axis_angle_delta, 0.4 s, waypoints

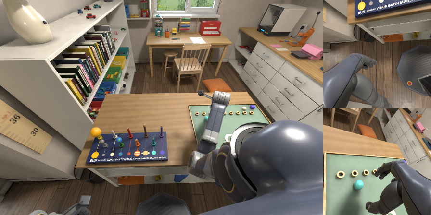R 400 -546 140, 0 1 -100, 43 -90 0, 66, tips 15 6 124, 24 87 125, 7 87 125, -10 40 66, -21 39 60. L 187 213 136, -52 -9 -85, -84 -14 53, 96, tips 15 12 123, 21 -106 124, 4 -106 125, -13 -107 122, -28 -104 102. Base. Head -26 48. Camera 102 -36 728, 60 -30 -74, -45 -90 0

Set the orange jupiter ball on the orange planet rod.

right position: -9.1 -13.2 -0.8; rotation: -0.02 0.01 -1.00 19.1; gripper: 6.6; thumb: 0.0 0.0 0.0; index: 0.0 0.0 0.0; middle: 0.0 0.0 0.0; ring: -0.1 0.0 0.0; little: -0.1 0.0 -0.1
left position: 0.0 0.0 0.0
base: 0.0 0.0 0.0
head: 0.1 -0.1
